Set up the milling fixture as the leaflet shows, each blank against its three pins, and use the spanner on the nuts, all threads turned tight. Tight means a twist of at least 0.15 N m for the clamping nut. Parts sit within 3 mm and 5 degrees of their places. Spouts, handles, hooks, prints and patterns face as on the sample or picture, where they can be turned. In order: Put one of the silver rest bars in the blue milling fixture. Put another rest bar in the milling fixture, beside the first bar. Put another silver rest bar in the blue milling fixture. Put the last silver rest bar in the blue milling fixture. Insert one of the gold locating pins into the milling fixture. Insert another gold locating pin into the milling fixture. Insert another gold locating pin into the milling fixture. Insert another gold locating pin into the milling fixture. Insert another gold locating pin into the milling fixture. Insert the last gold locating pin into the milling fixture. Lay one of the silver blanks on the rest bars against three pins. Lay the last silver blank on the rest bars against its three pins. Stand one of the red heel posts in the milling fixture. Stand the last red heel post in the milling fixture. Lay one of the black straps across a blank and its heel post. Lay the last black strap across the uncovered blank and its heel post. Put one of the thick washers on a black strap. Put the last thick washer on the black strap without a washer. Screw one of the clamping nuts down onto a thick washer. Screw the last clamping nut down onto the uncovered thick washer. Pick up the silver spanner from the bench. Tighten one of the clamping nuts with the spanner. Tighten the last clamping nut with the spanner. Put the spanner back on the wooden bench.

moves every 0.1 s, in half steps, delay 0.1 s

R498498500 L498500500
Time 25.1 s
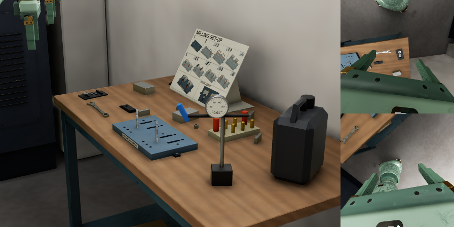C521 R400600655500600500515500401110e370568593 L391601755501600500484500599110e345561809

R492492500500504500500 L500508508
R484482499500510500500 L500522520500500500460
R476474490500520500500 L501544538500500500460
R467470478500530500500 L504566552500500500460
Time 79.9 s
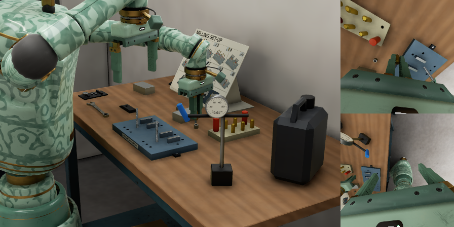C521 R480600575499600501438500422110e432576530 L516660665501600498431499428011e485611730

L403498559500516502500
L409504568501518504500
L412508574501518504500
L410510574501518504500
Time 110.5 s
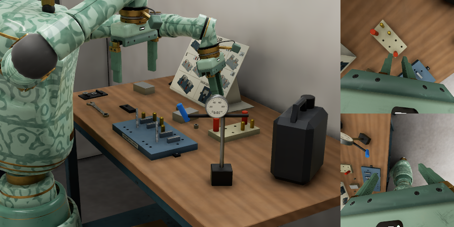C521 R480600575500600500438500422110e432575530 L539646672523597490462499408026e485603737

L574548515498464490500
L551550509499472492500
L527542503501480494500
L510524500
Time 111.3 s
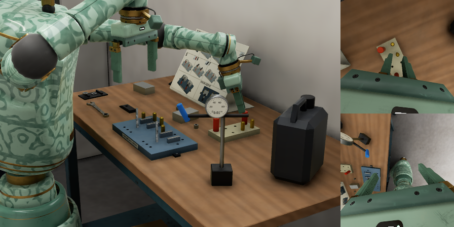C521 R480600575500600500438500422110e432576530 L555658675530595496490499400026e486609727

L500502500
L499518496
L501534494
L503546495
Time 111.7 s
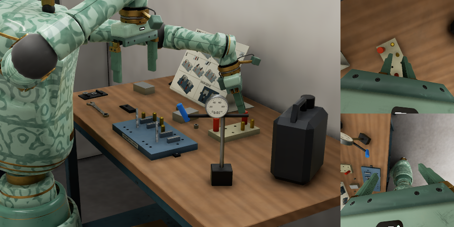C521 R480600575500600500438500422110e432576530 L556660675530595496490499401026e486610726

L506546497
L504544499
L502536498498500500500
L502522500
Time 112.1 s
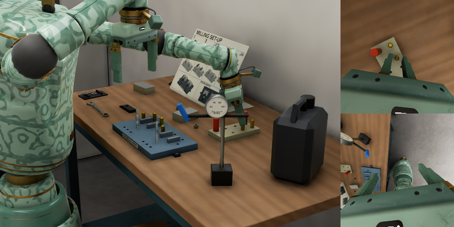C521 R480600575500600500438500422110e432576530 L557669674530595496490499400026e485615724

hold
hold
L498498500500500500474
hold
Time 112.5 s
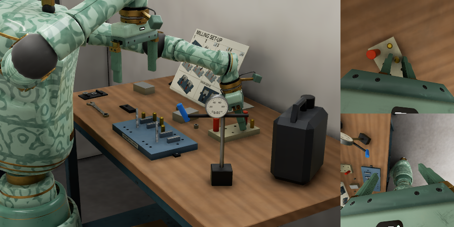C521 R480600575500600500438500422110e432576530 L557672674530595496490499400026e485616723

hold
hold
hold
hold
L500480500
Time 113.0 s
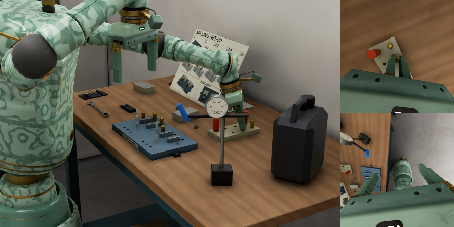C521 R480600575500600500438500422110e432576530 L557672674530595496490499400011e485616723

L496462499
L478448492500496500500e503470518
L456446482500490500500e502466524
L438440471500478500500
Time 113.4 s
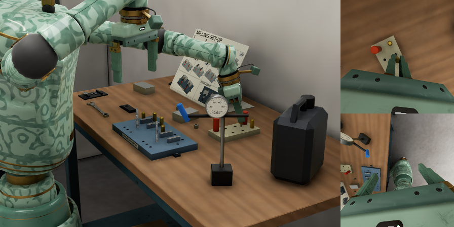C521 R480600575499600500438500422110e432576530 L554664673530595496492499400011e485613725

L424442465500470502500
L414456463500466502500
L406476465500464502500
L400504476500462502500
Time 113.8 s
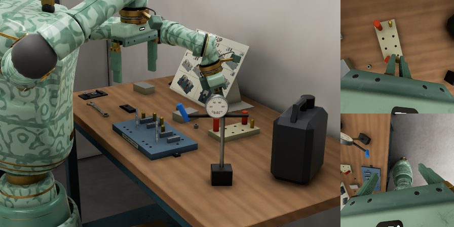C521 R480600575499600500438500422110e432575530 L538654666531595503513498401011e486605728

L396524489500462502500
L394534498500464502500
L396534501500466502500
L409534503500470502500
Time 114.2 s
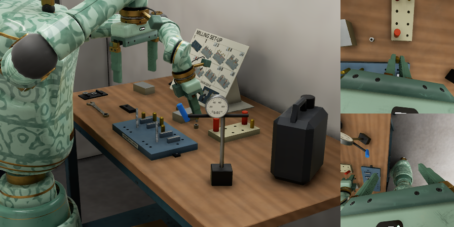C521 R480600575499600500438500422110e432575530 L517659664529595510538498408011e486601729

L427530502500476502500
L449526499500486502500
L467524500
L484514501
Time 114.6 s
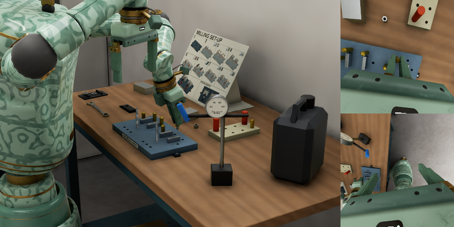C521 R480600575499600500438500422110e432575530 L504665664526595514551499414011e486600727

L494504501
hold
hold
L498506500
L498512502
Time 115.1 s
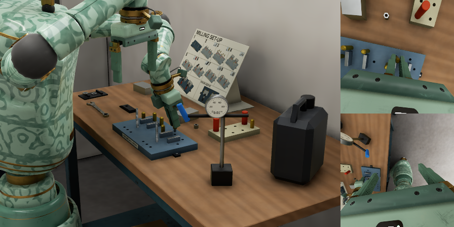C521 R480600575500600500438500422110e432575530 L503667664526595514551499414011e486601727

L498512502
L498510500
L498510500500500498500
L500512500
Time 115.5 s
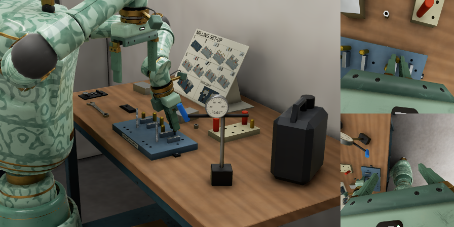C521 R480600575500600500438500422110e432575530 L502669664526595514551499414011e486603727

L500518500
L500524502
L500528502
L502528502
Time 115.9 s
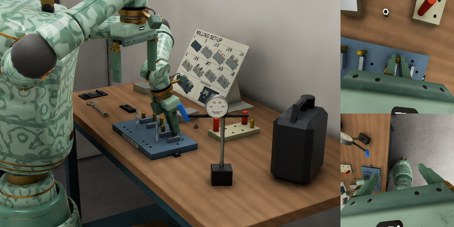C521 R479600575500600500438500422110e432575530 L503672664527595514551498414011e486605727

L502530502
hold
hold
L500520502
L500510500
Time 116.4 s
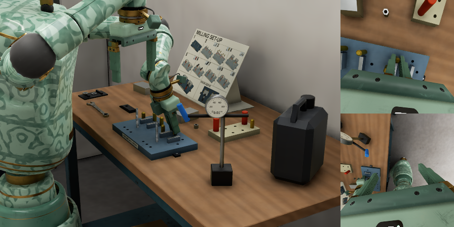C521 R479600575500600500438500422110e432575530 L503672664527595515551498414011e486605727

L498504500
L498500500
L498498500
hold
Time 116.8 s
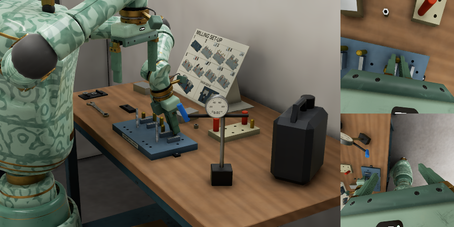C521 R480600575500600500438500422110e432576530 L503672664527595514551499414011e486605727

hold
L498498498500500500510
hold
hold
hold
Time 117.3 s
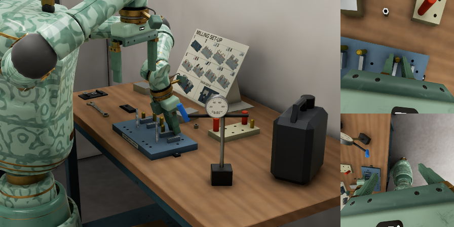C521 R480600575500600500438500422110e432575530 L502672664527595514551499414021e486604727

L500490502
L500472502
L509456502
L524452508
L548456515
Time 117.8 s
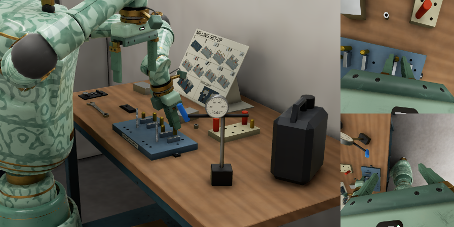C521 R480600575500600500438500422110e432575530 L503667664527595514551499414021e486601728

L574464523500502500500
L590470524502504498506
L598474524503506495500
L600478524505506493500
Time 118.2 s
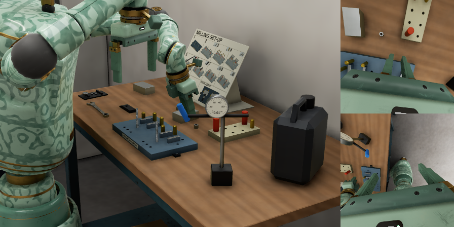C521 R480600575500600500438500422110e432575530 L517659668527595514550499413023e486598731

L600484522504506491500
L602490521504508491500
L602496521504508489500
L600502524504506489500
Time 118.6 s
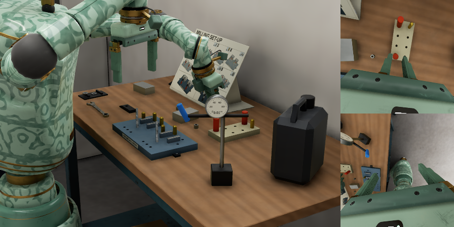C521 R480600575500600500438500422110e432575530 L538655673532593516546499411027e486601728

L594504523504506489500
L579508522504506489500
L558514516502504491500
L534512510
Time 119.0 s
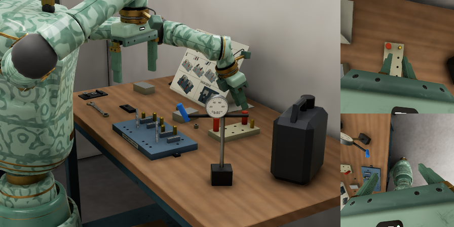C521 R480600575500600500438500422110e432575530 L558656678538591517542499409027e486605721

L515506503501502496500
hold
hold
hold
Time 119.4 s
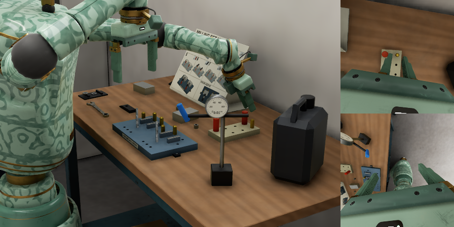C521 R480600575500600500438500422110e432575530 L562658679540590517541499409027e486606718

L502518498
L506536497
L508546499
L508546500
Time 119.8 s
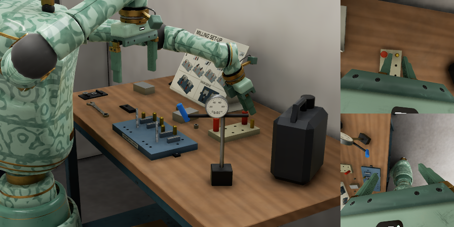C521 R480600575500600500438500422110e432575530 L563662679540590517541499409027e486608717

L507544503
L505538503
L502520502
L500506500
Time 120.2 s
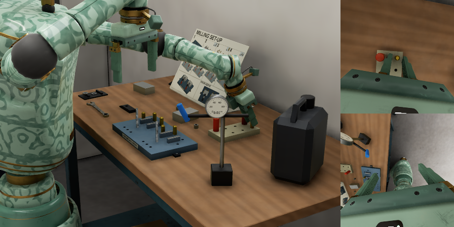C521 R480600575500600500438500422110e432575530 L565671679540590517541499409027e485613713

hold
L500498500500500500473
hold
hold
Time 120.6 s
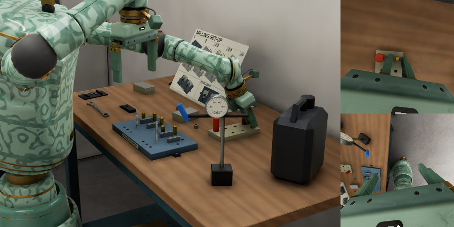C521 R480600575500600500438500422110e432575530 L565672679540590517541499409012e485614713

L498498500
hold
hold
L498480500
L495462497
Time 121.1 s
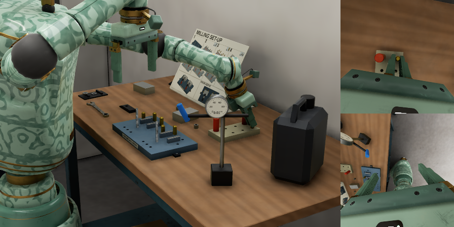C521 R480600575500600500438500422110e432575530 L565672679540590517541499409011e485614713

L475452484498498500500e506470521
L451454467498496500500e507468525
L428456453500496500500
L416460443500494502500
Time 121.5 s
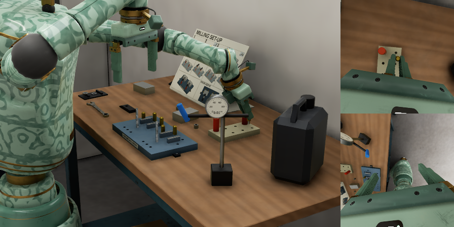C521 R480600575499600500438500422110e432576530 L560663676541590517542498409011e486608717

L408466442500494502500
L404476443500494502500
L399488450500494502500
L394500457500494502500
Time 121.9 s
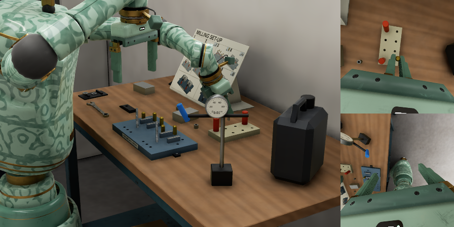C521 R480600575499600500438500422110e432576530 L542657664540590518545498411011e486603718

L391512464500494502500
L394522469500492502500
L408528475
L423534482500496502500
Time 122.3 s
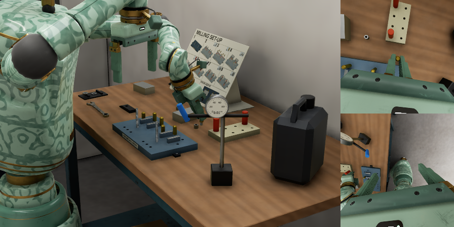C521 R480600575499600500438500422110e432576530 L520658656539590520549498413011e486600716

L449534489500496502500
L472530493
L487518496
hold
